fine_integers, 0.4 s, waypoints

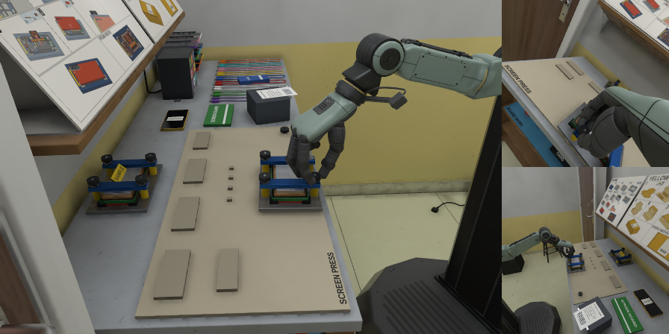R 498 -23 73, 1 1 -100, 100 -9 1, 13, tips 16 40 148, 31 71 149, 7 73 149, -13 51 68. Base. Camera 853 602 504, -28 -82 -50, -94 34 -3
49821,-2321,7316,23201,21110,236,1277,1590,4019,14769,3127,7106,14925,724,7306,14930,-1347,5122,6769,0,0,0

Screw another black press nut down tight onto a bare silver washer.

49919,-2428,7409,25257,18476,159,2,2903,7420,13269,2755,5446,14241,688,5680,14122,-1343,5045,6836,-1,0,-1
